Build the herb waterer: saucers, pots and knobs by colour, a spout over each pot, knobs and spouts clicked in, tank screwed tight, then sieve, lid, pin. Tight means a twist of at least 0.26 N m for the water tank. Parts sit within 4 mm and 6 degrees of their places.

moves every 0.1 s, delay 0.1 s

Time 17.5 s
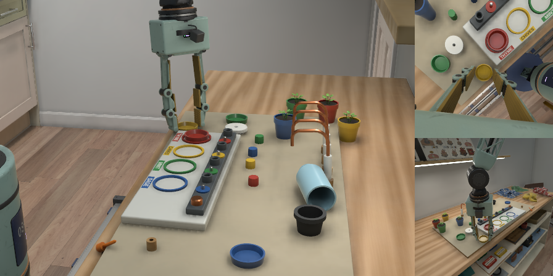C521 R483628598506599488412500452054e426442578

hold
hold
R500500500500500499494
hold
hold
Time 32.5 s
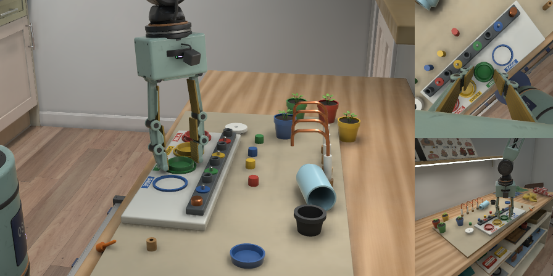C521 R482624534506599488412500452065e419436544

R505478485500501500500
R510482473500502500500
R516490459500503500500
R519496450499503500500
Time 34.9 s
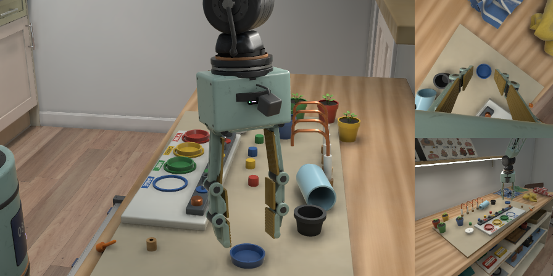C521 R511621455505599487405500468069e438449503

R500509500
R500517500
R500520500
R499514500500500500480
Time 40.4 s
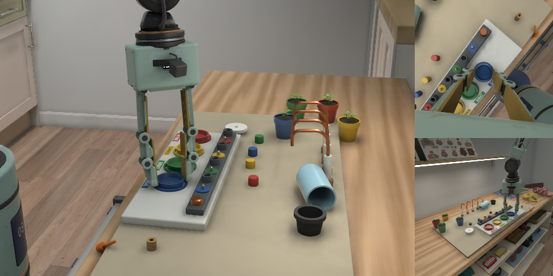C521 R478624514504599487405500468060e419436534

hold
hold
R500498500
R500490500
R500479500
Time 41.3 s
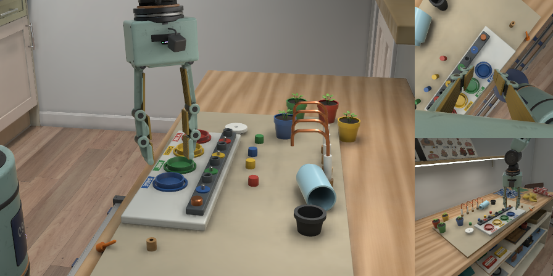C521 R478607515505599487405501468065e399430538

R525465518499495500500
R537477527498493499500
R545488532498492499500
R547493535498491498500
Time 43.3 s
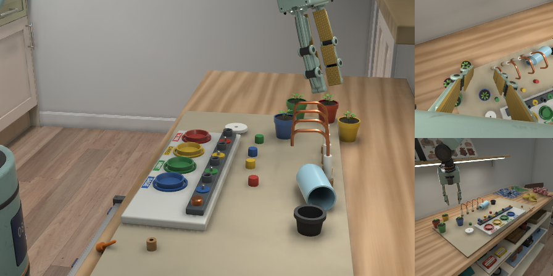C521 R567598580527594479441499419065e451454570

R532524523500493496500
R520529514500495497500
R509526507
R503518503
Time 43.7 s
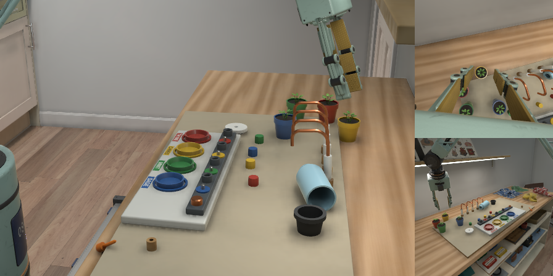C521 R578608588530593480448499415065e461462575

R500509500
R500505500
hold
hold
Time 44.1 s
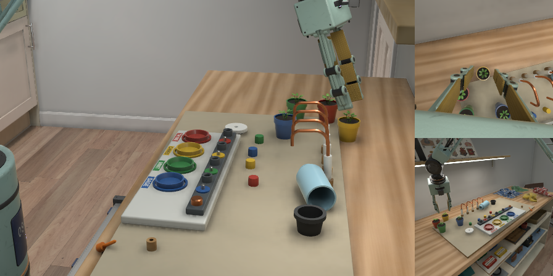C521 R578611588532593481448500414065e461462575

R500501500
R500508500
R500516500
R500524500
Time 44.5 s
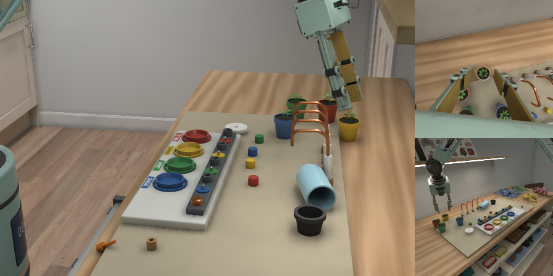C521 R578612588532593481448500414065e462462575

R500525500
R500520500
R500514500500500500481
R500506500
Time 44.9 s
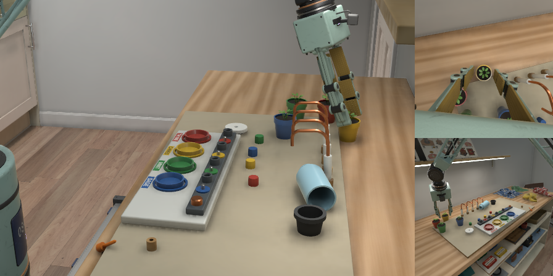C521 R578623588532593481448500415065e467467577

R500503500
hold
hold
hold
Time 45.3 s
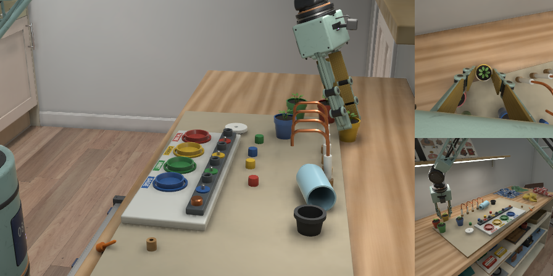C521 R578624588532593481448500414052e467467577

hold
R500491500
R500481500500501500500
R500469500500504500500
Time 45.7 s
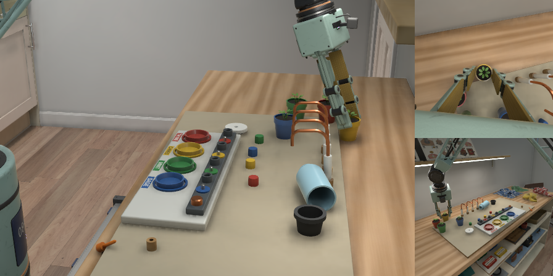C521 R578620588532593481448500415052e465466576

R499466499500507500500
R492469497500508500500
R482475494500508500500
R468483489499507500500
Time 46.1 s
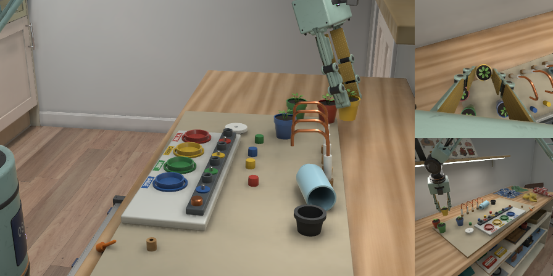C521 R575608587530593478439501420052e458460575

R456487484499506500500
R450489482500505501500
R448489481500505502500
R448491481500506503500
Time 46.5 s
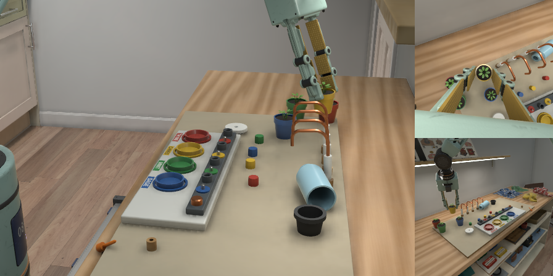C521 R556603580530592476434502425052e444449571

R447492481499506503500
R448494480499507503500
R447496480499507502500
R448498480500508502500
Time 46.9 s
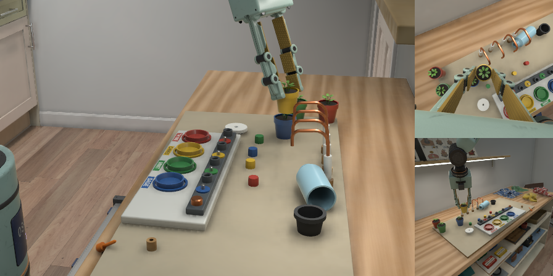C521 R534600572528592474428502431052e429441566

R447501481500508502500
R447504480499508503500
R448506480499508503500
R448507481499509503500
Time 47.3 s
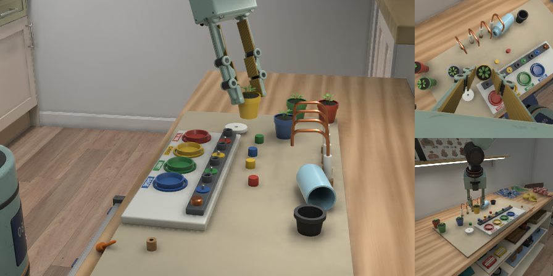C521 R512601564525592471421502439052e416436562

R448508481500509502500
R450508482500509502500
R454509483500508502500
R464511487499507503500
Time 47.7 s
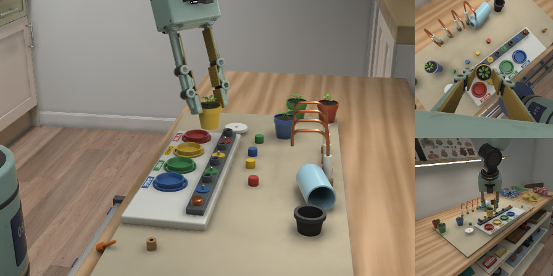C521 R491604557522593469415502448052e406432558

R476514491499505503500
R489515496
R496513499
R499508500
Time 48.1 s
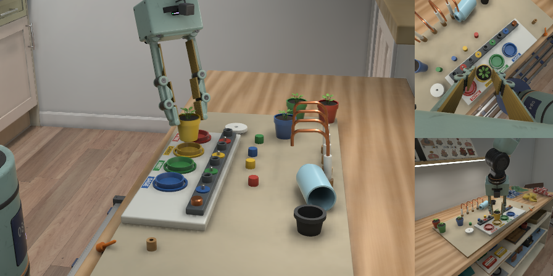C521 R485609554518593467412500452052e407432559

R500504500
hold
hold
hold
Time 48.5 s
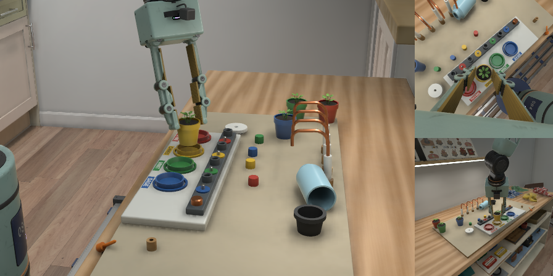C521 R485611554518593467412500452052e409433560

R500505500
R500511500
R501513500
R501510501
R501506501
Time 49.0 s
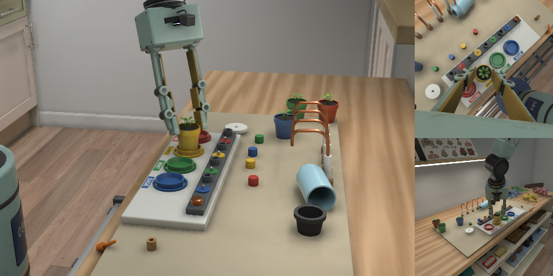C521 R485615554518593467412499452052e413435561

hold
hold
R500500500
hold
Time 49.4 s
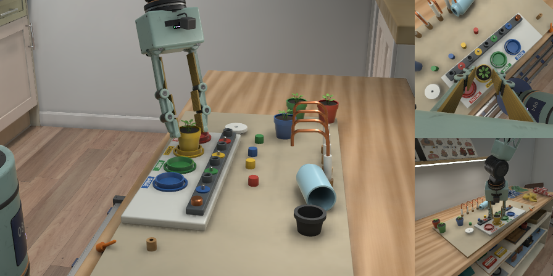C521 R485616555518593467412500452052e414435562

hold
hold
R500500500500500500510
hold
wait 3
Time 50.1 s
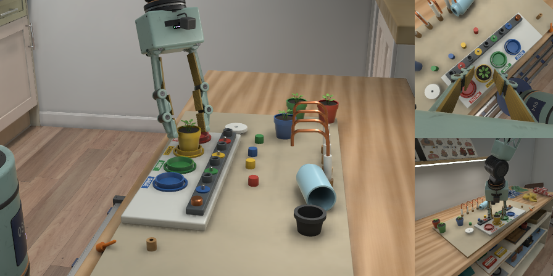C521 R485616555518593467412500452062e414435562

R500493500
R501483500500500500503
R505471503
R512464508500499500500
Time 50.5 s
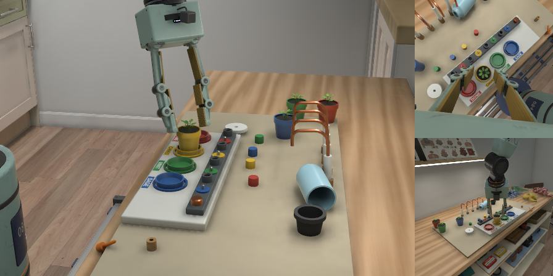C521 R486609555518593467412500452065e408433560

R524470517500497500500
R536482524500496500500
R545495530499495500500
R548500532499495500500
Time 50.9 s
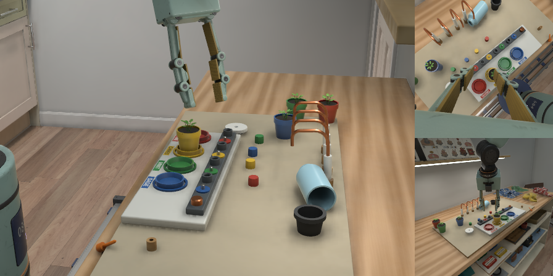C521 R499600564519593468415499447065e410434562

R549502534500494499500
R550503533501494499500
R549502533501494498500
R549502533501493498500
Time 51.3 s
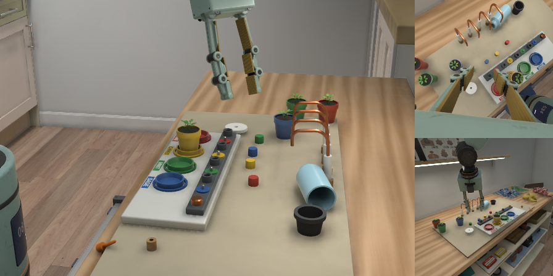C521 R519601578520593469419498441065e424440570

R549502534501493498500
R550502534501493497500
R550503533501494498500
R549503533501494498500
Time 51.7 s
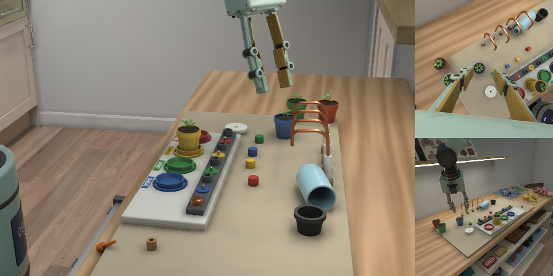C521 R536601590523593471424498435065e434445575

R550503533501493497500
R549503533501493497500
R548502532501494497500
R546503530501494498500
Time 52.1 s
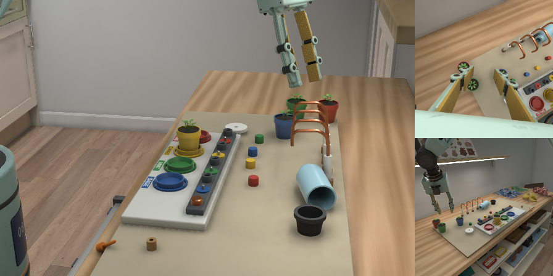C521 R559602605525593473430499429065e450457585

R536506524500495498500
R526510517501496497500
R515513510
R506513504
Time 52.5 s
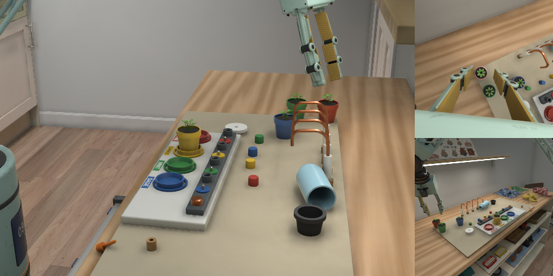C521 R570606613527593475433499426065e458464590

R501510501
R500505500500499499500
hold
hold
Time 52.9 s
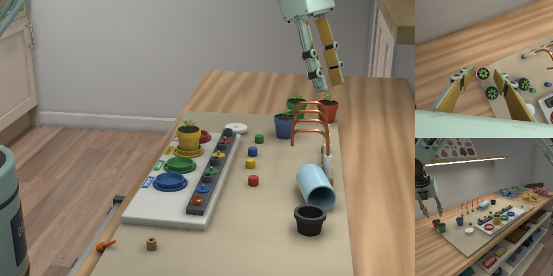C521 R571608613528593475434500425065e458465590

hold
R500508500
R500517500
R500525500
R500525500
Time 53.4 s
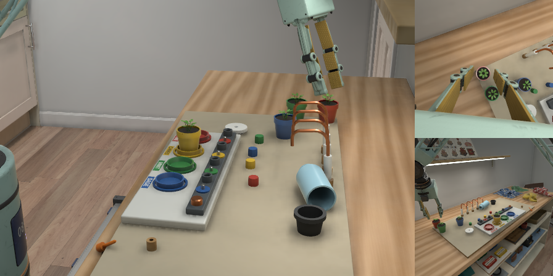C521 R571613613528593475434500425065e461467591

R499520500
R499513500500500500481
R499507500
hold
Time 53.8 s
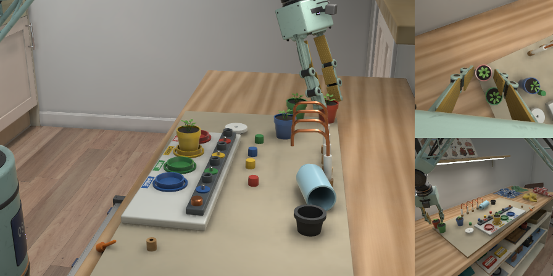C521 R570620613528593475434500425065e463469593

R500501500
hold
hold
hold
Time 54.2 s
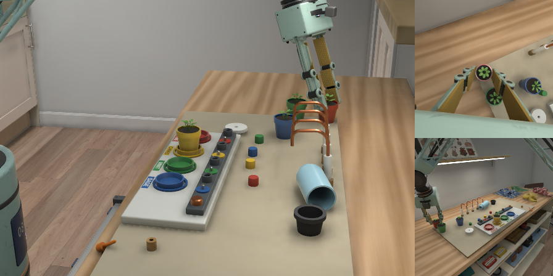C521 R570621613528593475434500425051e463470593

R500500500500500500494
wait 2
R500491500
R500480500
R497465498
R493459496
R482461491
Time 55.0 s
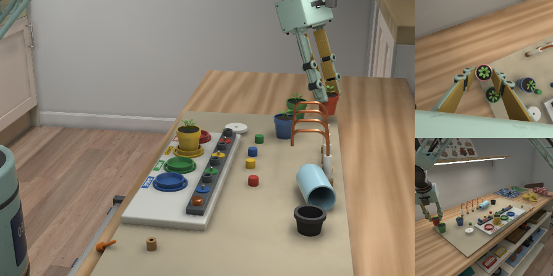C521 R570611613528593475434500425051e458464590

R471472487
R460485481
R453493478
R451499476
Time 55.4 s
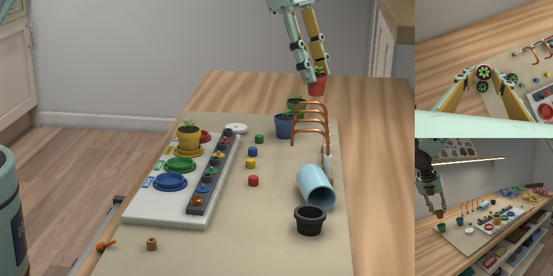C521 R559601608529592476434501425051e447455585

R450500476500501502500
R450500476
R450500475
R451500476
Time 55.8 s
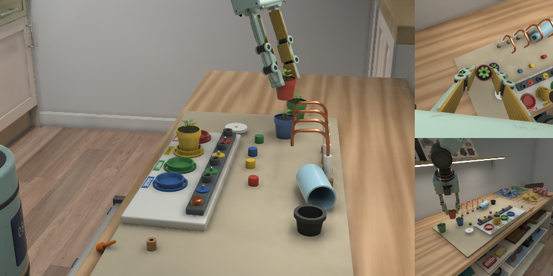C521 R538601598530592476434502425051e433445578

R451500476
R450500476
R450500475
R450500476
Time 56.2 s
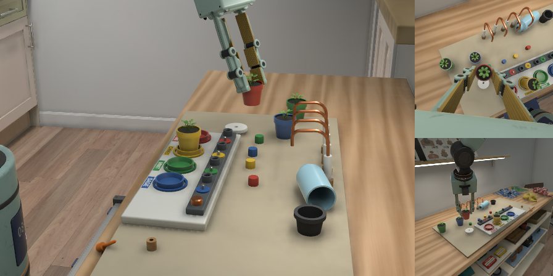C521 R518601588530592476434502425051e419438571

R451501476
R454503478
R459506480
R471515486
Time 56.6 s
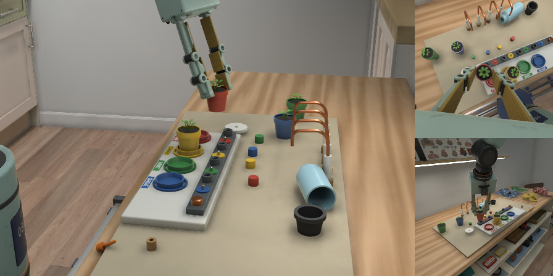C521 R495601577530592476434502425051e402432563

R483523491
R493523496
R498515499
R500507500
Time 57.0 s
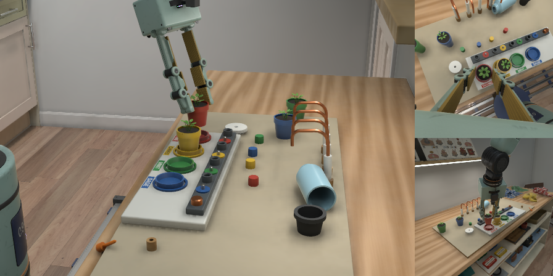C521 R489609574528593475434500425051e406433565

R500504500
hold
hold
hold
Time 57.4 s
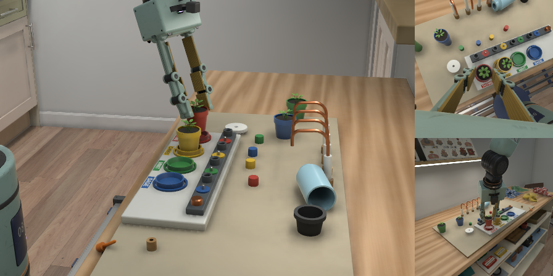C521 R489611574528593476434500425051e407433565

R499505500
R499511500
R499513500
R499510500
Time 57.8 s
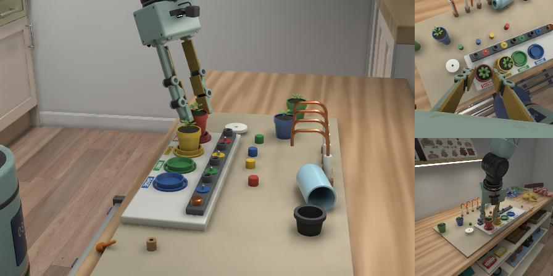C521 R488615574528593475434500425051e411435567

R500505500
hold
R500501500
hold
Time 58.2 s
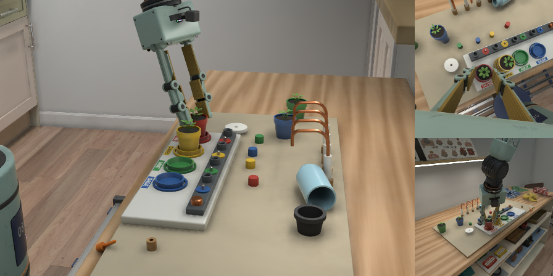C521 R488616574528593475434500425051e412435568

R500500500
hold
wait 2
R500500500500500500510
hold
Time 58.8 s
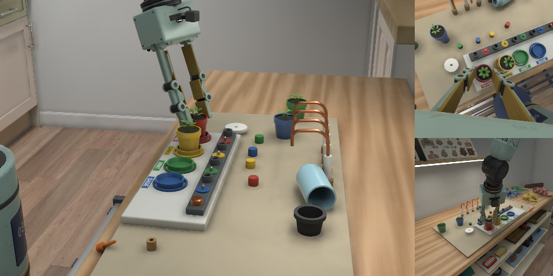C521 R488616574528593476434500425051e412435568

hold
hold
hold
R500493500
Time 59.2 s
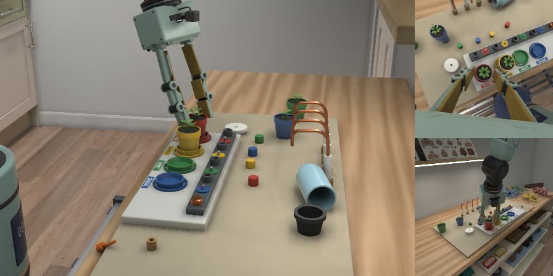C521 R488616574528593476434500425062e412435568

R501484501500500500504
R505472503
R512465507501501501500
R523470515503502503500
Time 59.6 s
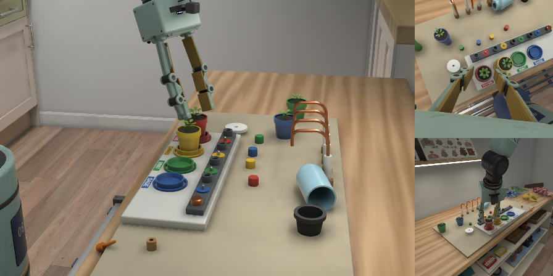C521 R490608575528593476434501425066e404432563

R535482523504503505500
R544495528505503506500
R547501530506503505500
R549504531506503505500
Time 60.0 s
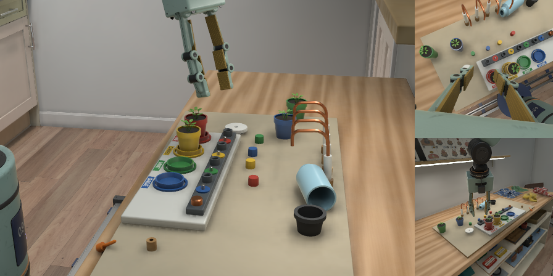C521 R504601584520596481431500428066e414436566

R549505531506504505500
R549504531507504504500
R548504531507503503500
R549504531507503503500
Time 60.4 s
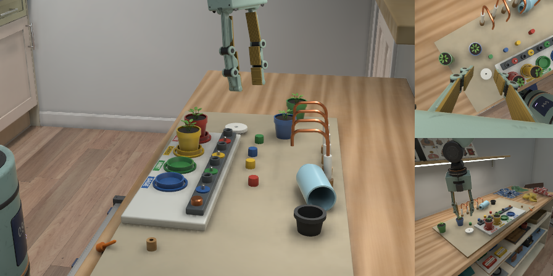C521 R524602597511599487427499432066e433444573

R549505531507503504500
R547504530507503504500
R545505529507503503500
R535507523506503502500
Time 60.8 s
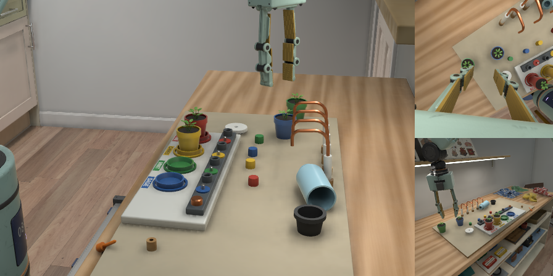C521 R543603610502600495424498436066e451456578

R525511516505502501500
R513514508
R506514502
R500510500
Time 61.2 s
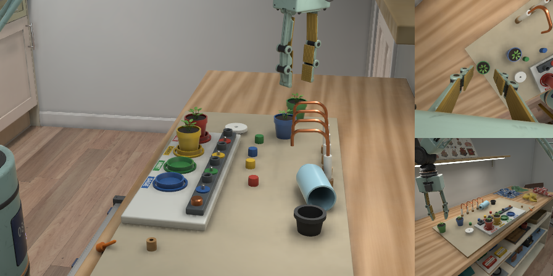C521 R553608616499600499422499437066e459462580

R499505500
R500502500
hold
hold
